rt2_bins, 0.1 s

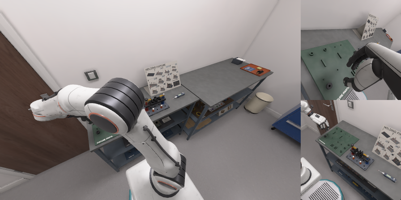R 540 257 165, 0 -2 -100, 46 -89 2, 38, tips 21 37 177, 33 97 178, 9 97 178, -14 57 93, -30 55 85. Base. Head -28 45. Camera 13 119 745, 63 -34 -70, -47 -88 0

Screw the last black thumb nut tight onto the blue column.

0 127 138 115 129 128 131 183 128 128 128 128 128 128 128 128 128 128 128 128 128 128 128 128 128 128 128 128
